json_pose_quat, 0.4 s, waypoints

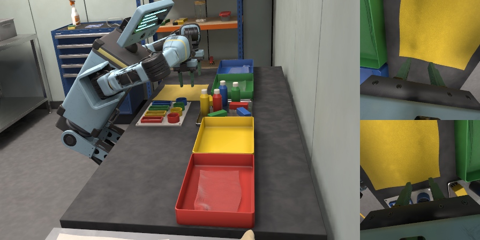R 456 -89 76, 1 0 -100, 99 -10 1, 44. L 471 111 75, 2 1 -100, -100 9 -1, 44. Base. Camera 710 -1767 618, -16 90 -39, 99 14 -8
{"right": {"position": [0.456, -0.089, 0.076], "rotation": [0.005, 0.742, 0.671, 0.005], "gripper": 0.044}, "left": {"position": [0.471, 0.111, 0.075], "rotation": [0.010, -0.673, 0.740, -0.001], "gripper": 0.044}, "base": [0.000, 0.000, 0.000]}

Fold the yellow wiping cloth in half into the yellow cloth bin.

{"right": {"position": [0.403, -0.089, 0.047], "rotation": [0.003, 0.741, 0.671, 0.003]}, "left": {"position": [0.420, 0.112, 0.047], "rotation": [0.004, -0.673, 0.740, -0.001]}}
